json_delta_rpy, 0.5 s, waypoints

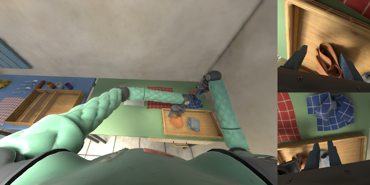R 620 -528 1012, 0 0 -100, 1 -100 0, 19. L 488 -325 853, -27 22 -94, 4 -97 -24, 75. Base. Head 0 52. Camera 138 -9 1668, 61 0 -79, 0 -100 -1

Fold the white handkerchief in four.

{"right": {"position": {"x": 0.0, "y": 0.1, "z": 0.1}}, "left": {"position": {"x": 11.4, "y": -2.3, "z": 35.3}, "rotation": {"roll": -5.9, "pitch": -6.9, "yaw": -0.9}}, "base": {"forward": 0.0, "left": -0.1, "turn_left": 0.0}}
